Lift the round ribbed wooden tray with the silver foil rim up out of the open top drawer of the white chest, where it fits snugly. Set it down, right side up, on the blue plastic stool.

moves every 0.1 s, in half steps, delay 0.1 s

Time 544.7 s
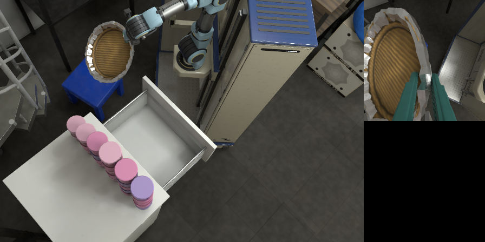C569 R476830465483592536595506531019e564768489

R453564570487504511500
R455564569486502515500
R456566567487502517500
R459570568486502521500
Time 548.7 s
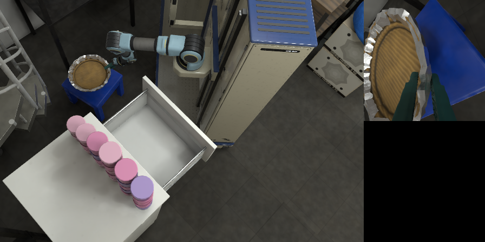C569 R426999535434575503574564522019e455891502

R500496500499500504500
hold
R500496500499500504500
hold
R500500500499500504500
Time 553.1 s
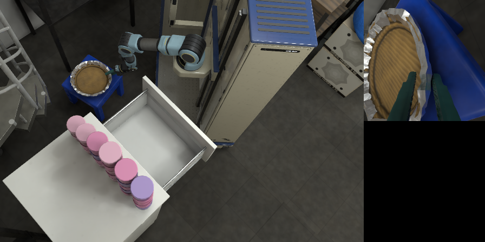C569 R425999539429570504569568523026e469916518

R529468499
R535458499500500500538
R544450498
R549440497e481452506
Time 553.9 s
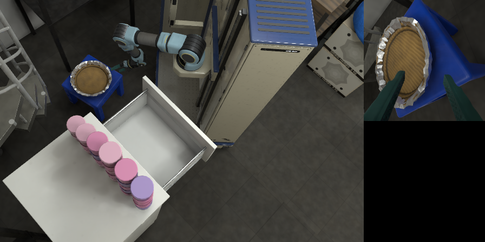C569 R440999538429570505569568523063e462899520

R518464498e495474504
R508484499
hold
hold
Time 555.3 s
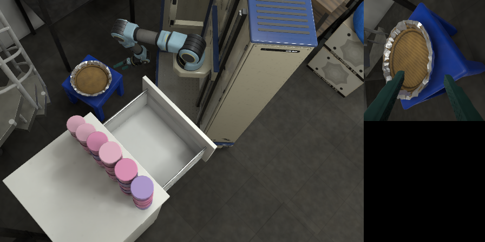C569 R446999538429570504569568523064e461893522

hold
hold
hold
hold
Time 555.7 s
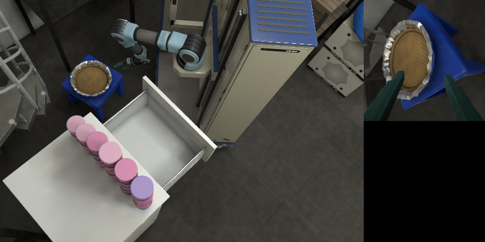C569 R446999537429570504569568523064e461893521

done
